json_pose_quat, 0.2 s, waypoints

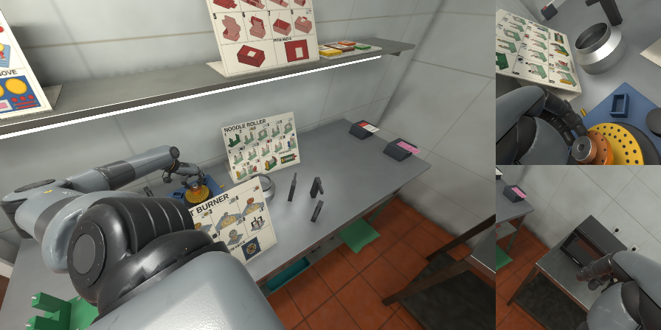R 509 -330 587, 0 0 -100, 100 0 0, 96, tips 17 -13 122, 29 106 123, 6 107 125, -18 107 121. L 229 671 118, -2 1 -100, -100 2 2, 33, tips 17 -22 123, 26 -71 125, 6 -71 124, -13 -40 67. Base. Head 54 43. Camera 97 67 767, 43 60 -68, 81 -58 0
{"right": {"position": [0.509, -0.330, 0.587], "rotation": [0.000, 0.707, 0.707, 0.000], "gripper": 0.096, "thumb": [0.017, -0.013, 0.122], "index": [0.029, 0.106, 0.123], "middle": [0.006, 0.107, 0.125], "ring": [-0.018, 0.107, 0.121]}, "left": {"position": [0.229, 0.671, 0.118], "rotation": [0.006, 0.700, -0.714, -0.011], "gripper": 0.033, "thumb": [0.017, -0.022, 0.123], "index": [0.026, -0.071, 0.125], "middle": [0.006, -0.071, 0.124], "ring": [-0.013, -0.040, 0.067]}, "base": [0.000, 0.000, 0.000], "head": [0.951, 0.749]}

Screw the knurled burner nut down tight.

{"right": {"position": [0.511, -0.330, 0.586]}, "left": {"position": [0.230, 0.668, 0.117], "rotation": [0.002, 0.790, -0.613, -0.006], "index": [0.026, -0.072, 0.125]}}
